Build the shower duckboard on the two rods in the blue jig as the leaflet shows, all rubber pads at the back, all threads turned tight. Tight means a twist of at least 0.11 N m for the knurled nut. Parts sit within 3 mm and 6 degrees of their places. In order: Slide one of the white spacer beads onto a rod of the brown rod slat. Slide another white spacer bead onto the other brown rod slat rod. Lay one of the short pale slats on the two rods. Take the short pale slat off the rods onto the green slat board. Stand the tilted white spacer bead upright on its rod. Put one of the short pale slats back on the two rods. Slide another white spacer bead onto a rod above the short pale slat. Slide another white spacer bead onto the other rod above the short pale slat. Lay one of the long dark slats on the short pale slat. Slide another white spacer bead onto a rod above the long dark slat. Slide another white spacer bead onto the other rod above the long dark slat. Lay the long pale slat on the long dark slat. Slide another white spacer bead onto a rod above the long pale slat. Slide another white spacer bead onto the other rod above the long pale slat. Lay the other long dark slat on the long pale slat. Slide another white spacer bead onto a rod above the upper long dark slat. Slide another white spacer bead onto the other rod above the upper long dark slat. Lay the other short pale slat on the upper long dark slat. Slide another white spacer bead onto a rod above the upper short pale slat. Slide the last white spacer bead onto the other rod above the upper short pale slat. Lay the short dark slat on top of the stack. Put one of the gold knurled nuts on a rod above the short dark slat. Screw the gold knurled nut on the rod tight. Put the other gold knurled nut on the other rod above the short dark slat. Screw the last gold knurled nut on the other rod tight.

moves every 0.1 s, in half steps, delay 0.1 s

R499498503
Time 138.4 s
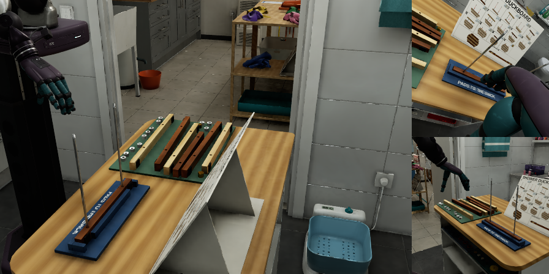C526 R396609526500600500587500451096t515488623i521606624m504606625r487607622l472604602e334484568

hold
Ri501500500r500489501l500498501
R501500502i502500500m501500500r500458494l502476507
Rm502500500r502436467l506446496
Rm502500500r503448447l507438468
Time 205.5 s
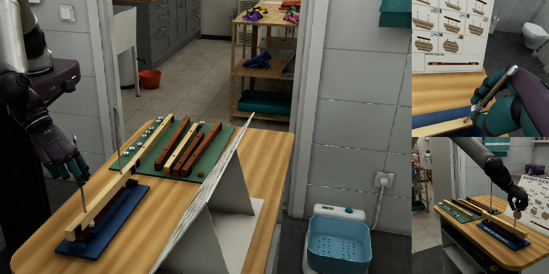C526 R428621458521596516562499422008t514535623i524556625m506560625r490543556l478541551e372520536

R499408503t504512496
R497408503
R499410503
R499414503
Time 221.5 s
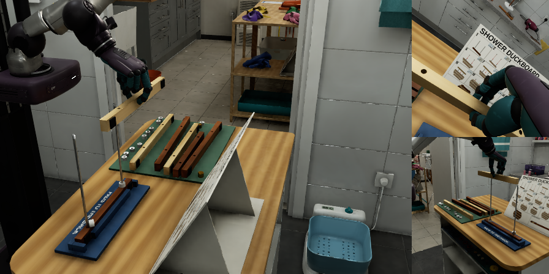C526 R461601512504600502596497472013t515533624i524562625m506561625r490543556l478541551e431537602

R567560588e506532579
R566562586e504534575
R566564586e501536572
R566564586e499538566
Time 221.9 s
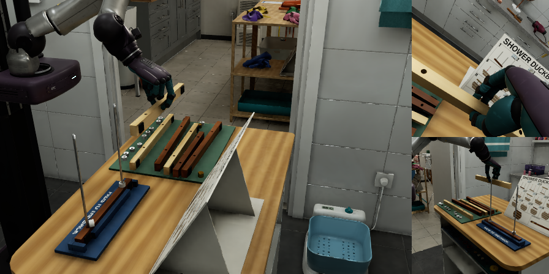C526 R473613528504600502596497472013t515533624i524562625m506561625r490543556l478541551e432543616

R566564586e497538561
R566564584500500500500t500514496e496540559
R566564584e496544557
R566564586e494544553
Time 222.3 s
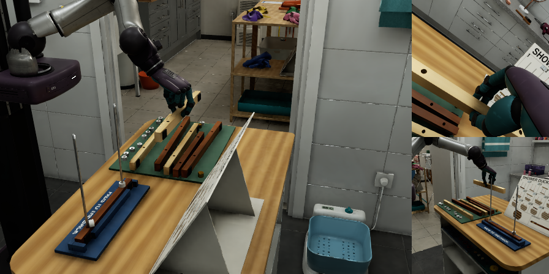C526 R484623542503600503596498472013t515533624i524562625m506561625r490543556l478541551e431550628

R566564586502500499500e493542550
R566564586e493542543
R566564584e495548538
R566562584
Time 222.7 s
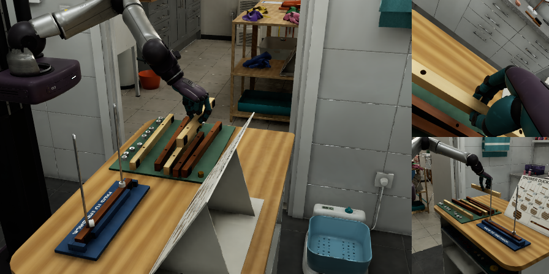C526 R497635558503600503596498472013t515533624i523562625m506561625r490543556l478541551e430558636

R565564583
R558566575
R548570559e500550517
R529570538e503552509
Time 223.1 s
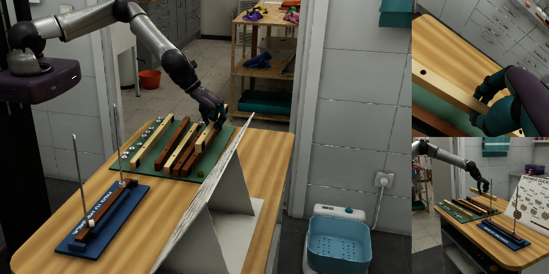C526 R510649574503600503596498472013t515533624i523562625m506561625r490543556l478541551e429566641

R514568520e507552502
R503560507
R498552501
R497538499
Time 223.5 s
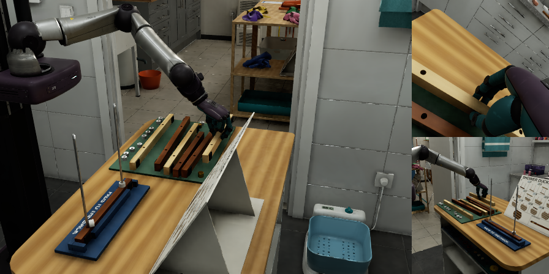C526 R512660577503600503596498472013t515533624i523562625m506561625r490543556l478541551e430574641

R497522499
R497508499
hold
hold
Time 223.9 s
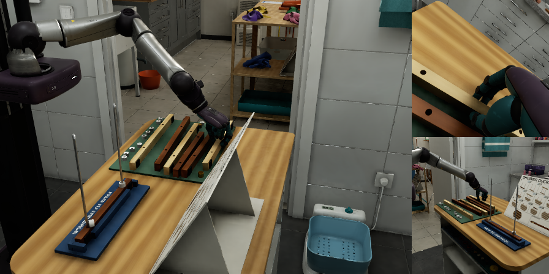C526 R512665577503600503596498472013t515533624i523562625m506561625r490543556l478541551e431576641

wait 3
R497498497
hold
hold
R497498497
hold
hold
Rt500511496i499495498m500495498
Rt500504499i500498499m500498499
Rt500499500i500501500m500501500
Rt500497500i500503500m500503500
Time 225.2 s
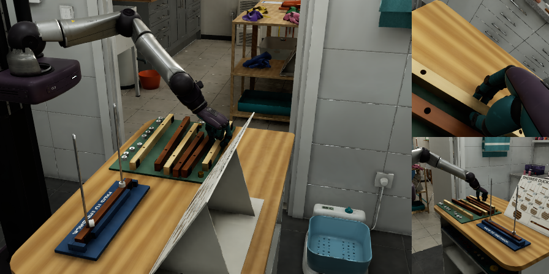C526 R512665577503600503596498472016t515532624i524563625m506563625r490543556l478541551e431576640

Rt500495500i500505500m500505500
hold
Rt500496500i500502500r500499502l500499501
Rr500500504l500499504
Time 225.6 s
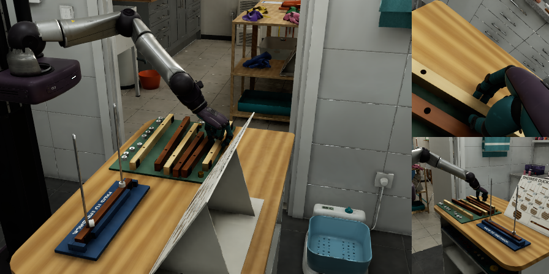C526 R512665577503600503596498472024t515528624i524567625m506567625r490543557l478541551e431576640

Ri500500501r500499504l500499503
R497492499l501498503
R497480499r500500502l501498503
R497460499r500500502
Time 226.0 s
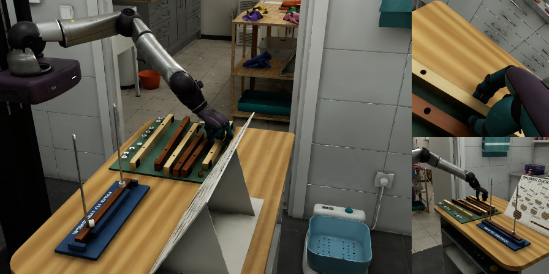C526 R512663577503600503596498472025t515527624i524567626m506567625r490542561l479539556e431575640

R499444498e495472504
R499434498i500501499r500500502l500500502
R497434499
R498448501i500501500r500500502
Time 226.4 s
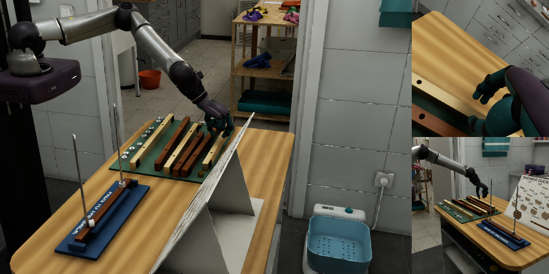C526 R512653576504600503596497472026t515527624i524568625m506567625r490542563l479538558e429569641

R498464501l500501501
R497482499r500499501
hold
Rr500499501
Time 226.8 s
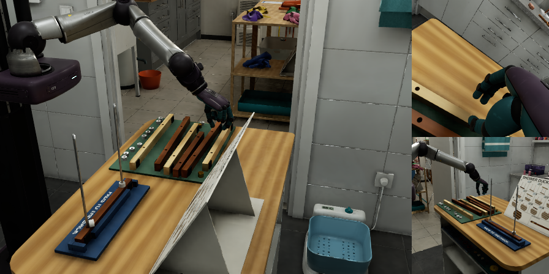C526 R512648577504600503596498472026t515526624i524568626m506567625r490541566l478539559e429566642

hold
Rr500499501
hold
Rt500495501i499505501m500497498
Rt500484502i498518502m499484486
Rt500471501i495527501m499479470
Rt500468498i493530497m500481459
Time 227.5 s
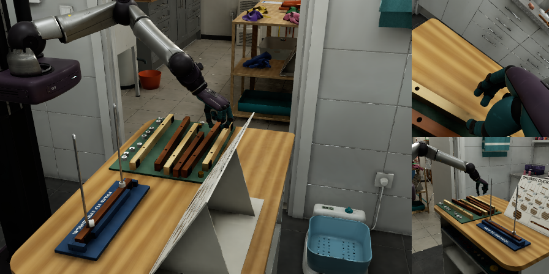C526 R512648577503600503596498472041t515512626i522585628m505552610r490540566l478539559e429566642

Rt500476497i494521496m501492465
Rm501497483
Rt501495499m500499494
Rm500500497
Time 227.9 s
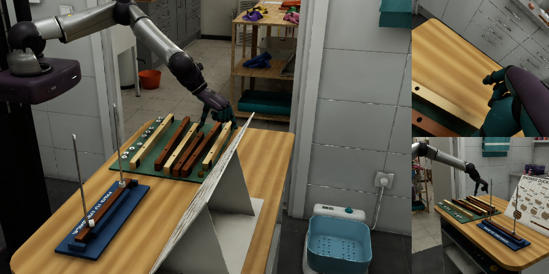C526 R512648577503600503596498472071t515488623i516606624m506543577r490540566l478539559e429566642

R497498497t500510502i499494502
R491498488497500503500t500512502i499488502
R485498476493504505500t500512501
R472498453488508509500t500510500i500489500e504514499
R458500432483512513500t500509499i500490499e503518501
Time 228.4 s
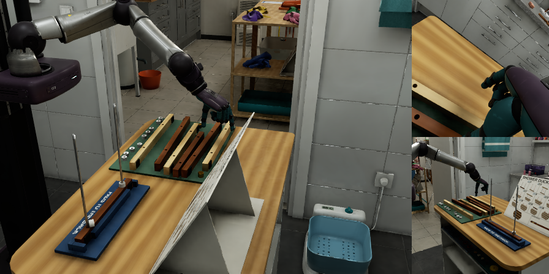C526 R510648574501600501596499471053t515500625i515594626m506544575r490540566l478539559e429567642

R446500413478516517500t500510500i500490500e507522495
R442500402475518520500t500511500i500489500e508526493
R438500395474518522500t500511500i500488500e512534487
R437502393474520522500t500510500i500488500e515538482
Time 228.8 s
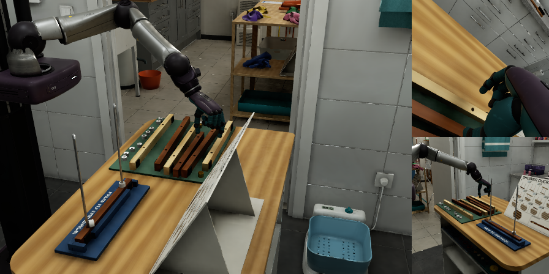C526 R501649558490599488592504461035t515513625i515581626m506544575r490540566l478539559e430571640

R437502393475520524500t500509500i500495500e516544479
R437502393475522524500t500502500i500495500e521552475
R439502393475522524500t500503500e520556467
R439504393475522524500t500501499i500496499e521562458
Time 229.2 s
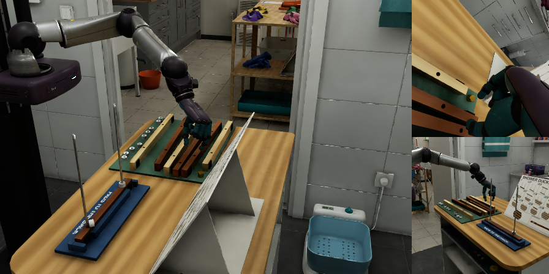C526 R487649535471592474584511447021t515521625i515571626m506543575r490540566l478539559e434579635

R439502393476522526500t500508498i501491498m500500498r500500499l501500499e520566452
R437504393478522527500t500503499i500497499m500500499r499500500l501500500e518566446
R439504393478524527500t501508499i501493499m500500498r500500499l500500499e516570439
R438504391479524525500t500497501i499504501m500500501r500500501l500500501e515566431
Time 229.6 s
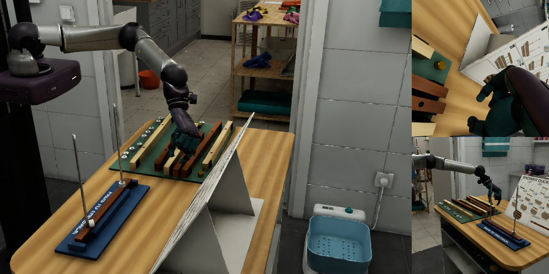C526 R477650518454583467575515435014t515526623i516566624m506543573r490540565l479539559e437591626

R436506391480524527500t500497501e512566423
R436506391480524527500i499505501e508562418
R435506394480524527500e504560413
R431506394480524527500e500556408
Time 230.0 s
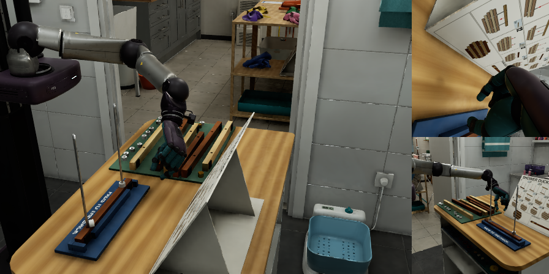C526 R466650498436569466561518422017t515524624i515569625m506543574r490540566l479539560e439602611

R429508394482524526500e495552401
R426508398484524525500e490546399
R425512402486522525500e485540403
R425514408487518522500e483536408
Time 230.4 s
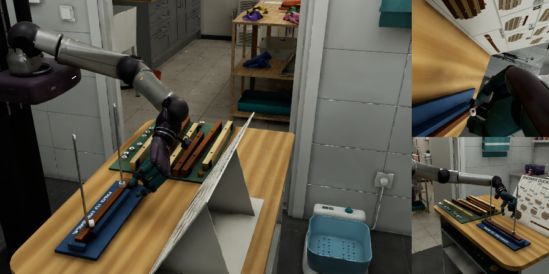C526 R452651479421554470545517412018t515524624i515569625m506543574r490540566l479539560e438611593

R433518423490512514500e484528423
R442518436495508508500e483520442
R458518456e486514463
R470514471
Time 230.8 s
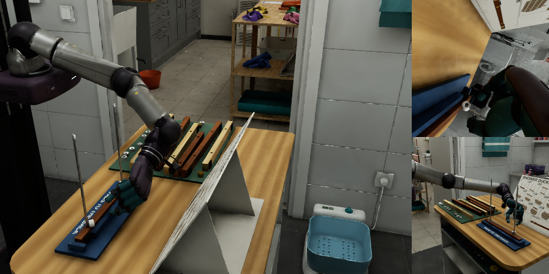C526 R440655464414545475536516408018t515524624i515569625m506543574r490540566l479539560e435615582

R484508485
R491502493
hold
hold
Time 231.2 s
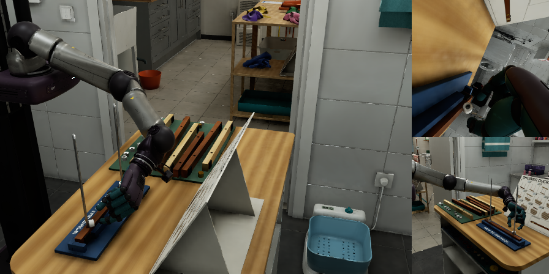C526 R438656462414545474536516408018t515524624i515569625m506543574r490540566l479539560e434615580

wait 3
R499500503
hold
hold
R498498501
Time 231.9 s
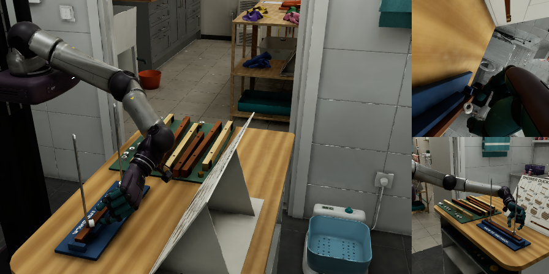C526 R438656463414545474536516408018t515524624i515569625m506543574r490540566l479539560e434615580

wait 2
R492504495
R484510491
R478514487
R477514489497500499500
R476512492
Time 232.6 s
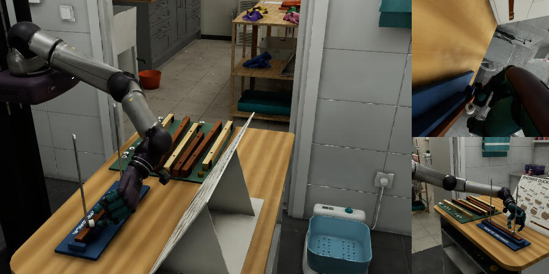C526 R435658461414545474536516408018t515524624i515569625m506543574r490540566l479539560e434617579

R476510494
hold
R493502498
hold
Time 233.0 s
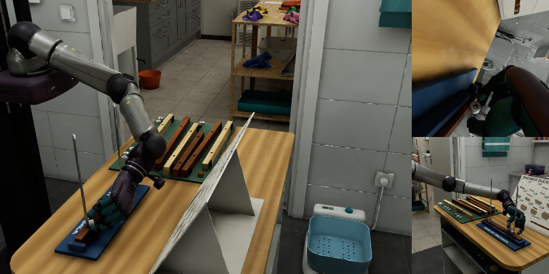C526 R432659460414545474536515408018t515524624i515569625m506543574r490540566l479539560e433618579

Rt500506500i500495500
Rt500502500i500497500
Rt500506499i501494499m500500499r500500499l500500499
Rt500504500i500495500m500500501r499500500l500499500
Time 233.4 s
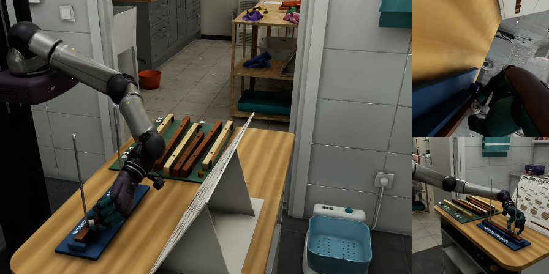C526 R432660460414545474536515408012t515527624i515566625m506543574r490540566l479539560e433618579

Rr499500500l501500500
Rt500503501m500500501r500500501l500500501
Rt499503500i500496500
Rt500501500i500498500r501500500
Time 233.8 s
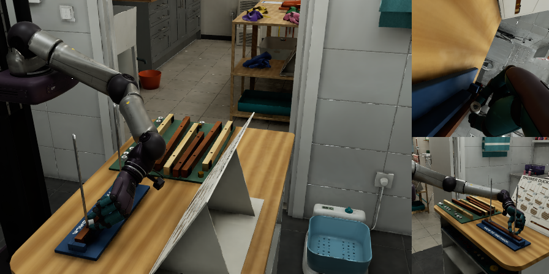C526 R432659460414545474536515408006t515532625i515561626m506543575r490540567l478539560e433618579

Rt500505498i501494498m500500499r500500499l501500499
Rt501510497i502490497m500500497r500500497l501500497
Rt501512496i502489496
Rt501511497m500500497r500500497l501500497
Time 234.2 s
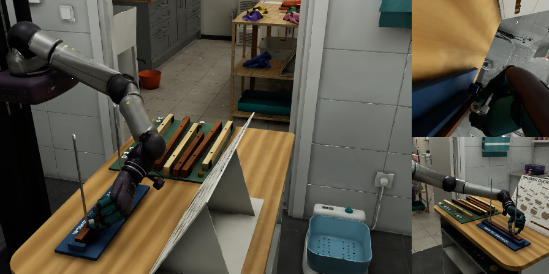C526 R432659460414545474536515408003t515533624i516559625m506543572r490540564l479539557e433618579

Ri501490497m500500497r500500497l501500497
Rm500500497r500500497
Rm500500497r500500497l500500498
Rt502510497m500500497r500500497l500500498
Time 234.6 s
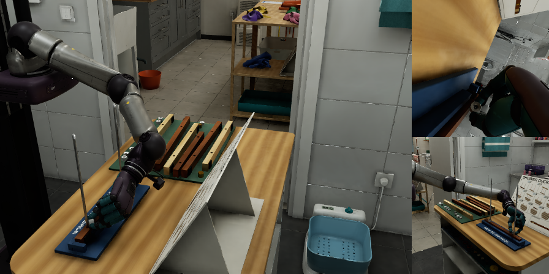C526 R432659460414545474536515408004t515533624i516559625m506544569r490540561l479539555e433618579

Rt502512496i502489496m500500497l500500498
R506490504t502513496i502488496m500500497r500501497l500501498
R515478507i502487495m500500497
R524456512503498497500t502513496m500500497l500501499
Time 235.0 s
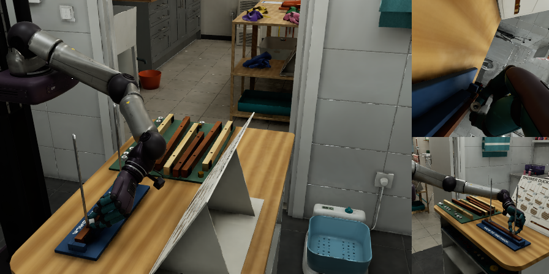C526 R433658460414545474536515408003t515533624i516559625m507544565r490540558l479540552e434617580

R526436518505496492500m500501498r499501499l500501499e522458519
R521406522511492483500m500501498e532432533
R512382526513490478500
R506368528516490475500r500502499l500501499
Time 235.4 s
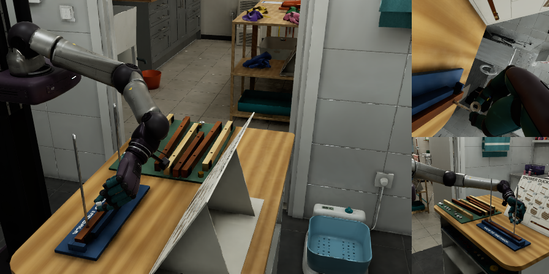C526 R438643464420553473541517410004t515533624i516559625m507545563r490541557l478541552e439605585

R505366526517488472500e528364530
R503368525519488471500e518356519
R501370521520488469500e505354509
R495382515522486466500e493352498
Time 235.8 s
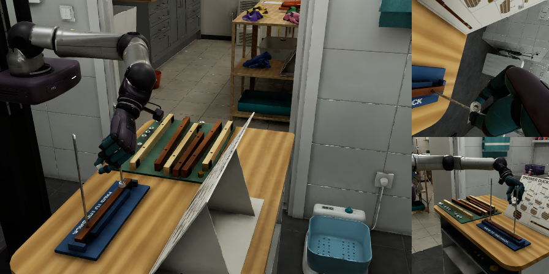C526 R440617469435572475552519417004t515533624i516559625m507545563r490543556l478542551e443579590

R489398506523486464500e481358484
R482420496525486463500e471370468
R479436491525488463500e464384456
R475446486525488463500e456396446
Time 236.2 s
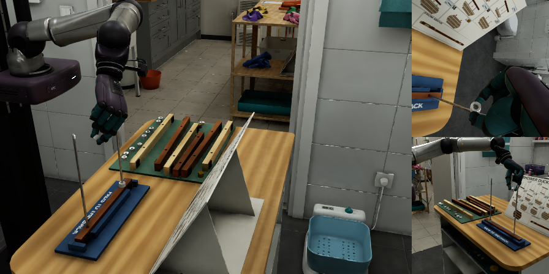C526 R438603468455588483563518425004t515533624i516559625m507545563r490543556l478542551e438555585

R475450486525488463500e452408441
R475452486525488463500
R475452486527488462500
R475454486527490464500
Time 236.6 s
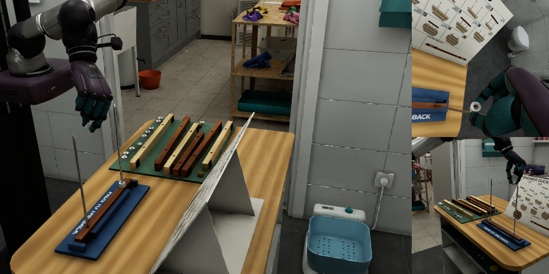C526 R434595466477597495572514432004t515533624i516559625m507545563r490543556l478542551e429539574

R475454484527490464500
R477456483527492464500
R476460481527492464500e442476424
R474474476528492466500e443492417
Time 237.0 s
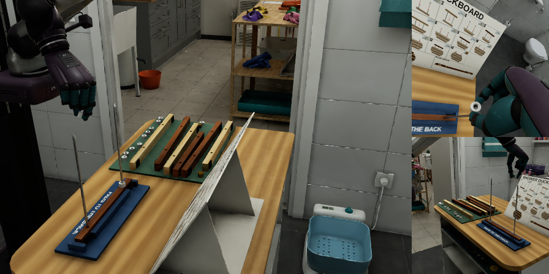C526 R431588463499599512578508439004t515533624i516559625m507545563r490543556l478542551e418531561

R471492468528492466500e442506408
R470506464528494466500e438518403
R469514462528494466500e437528406
R473518467526496471500
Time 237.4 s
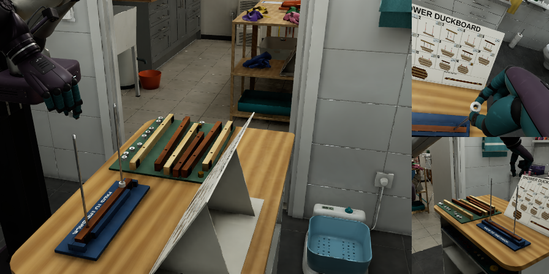C526 R428588458515595527582503443004t515533624i516559625m507545563r490543556l478542551e407533544

R478524474519496478500
R486528486512498485500
R492530495505500492500
R496520500
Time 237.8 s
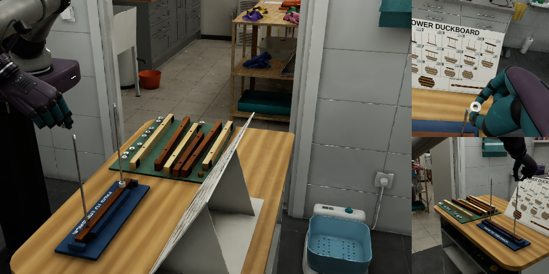C526 R425593454525590536583500444004t515533624i516559625m507545563r490543556l478542551e401538535

R498512501502500499500
hold
hold
hold
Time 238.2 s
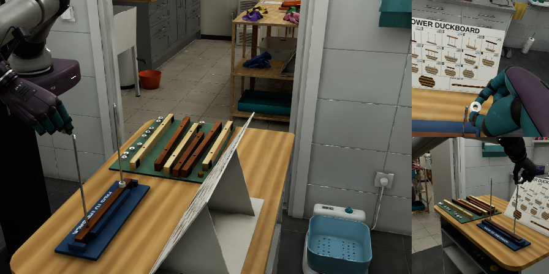C526 R425595454525589537583500444004t515533624i516559625m507545563r490543556l478542551e401539534

hold
hold
R498496505
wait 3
R509502512499500496500
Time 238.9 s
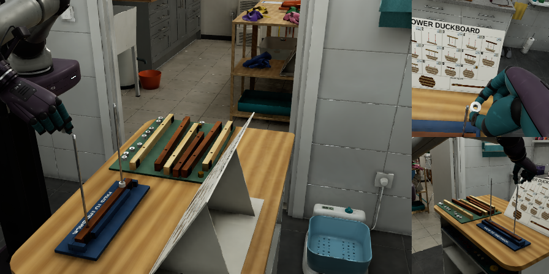C526 R425595455525589537583500444004t515533624i516559625m507545563r490543556l478542551e401539534

R516504520497500493500
R518504519
R509504512499500496500
R502510506
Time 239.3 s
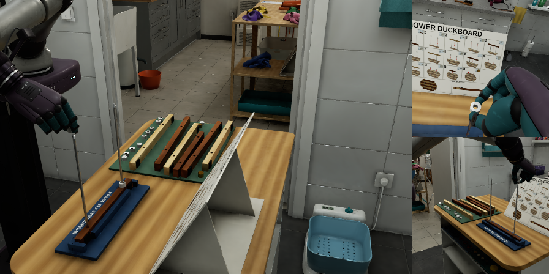C526 R428596457528589536583497444004t515533624i516559625m507545563r490543556l478542551e403537537

R500514504
R500518504
R499520503e507514495
R499534503e511520494
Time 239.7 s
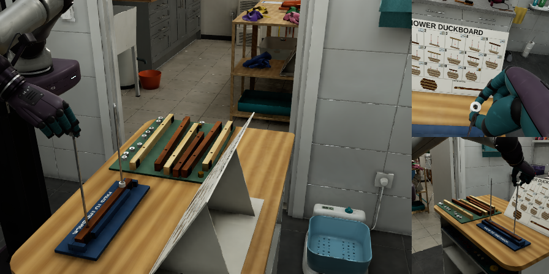C526 R428599457528589536583496444004t515533624i516559625m507545563r490543556l478542551e403538536

R499552503e509524490
R499576503e510534486
R499596503e510544481
R499608503e509550479
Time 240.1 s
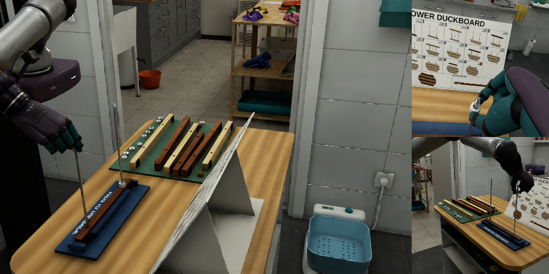C526 R428614457528589536583496444004t515533624i516559625m507545563r490543556l478542551e405544534

R499610503e509554478
R497612503e506558476
R497612503e504560477
R499612503e502564476
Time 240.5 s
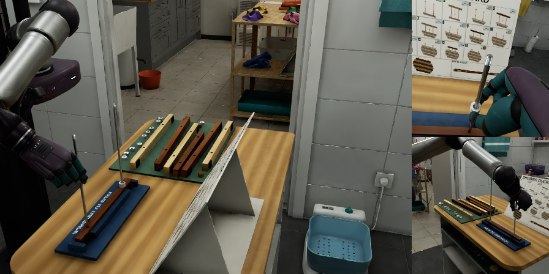C526 R428635457528589536583497444004t515533624i516559625m507545563r490543556l478542551e406554530

R499610503e500566477
R499606503e495566476
R497598503e496562482
R499576503
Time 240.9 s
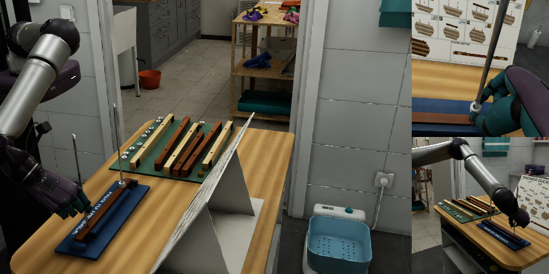C526 R428653457528589537583497444004t515533624i516559625m507545563r490543556l478542551e406566526

R499550503
R499524503
R499508503
hold
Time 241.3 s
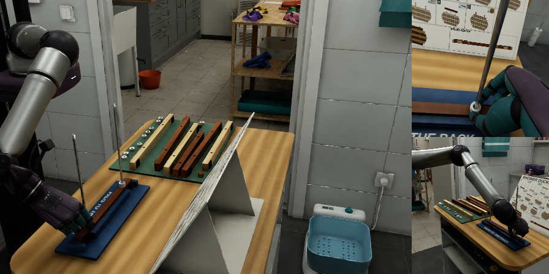C526 R428659457528589536583496444004t515533624i516559625m507545563r490543556l478542551e405571525

hold
Rt502510497i502490497
Rt501503499i501497499
R499498503t500499500i500501500
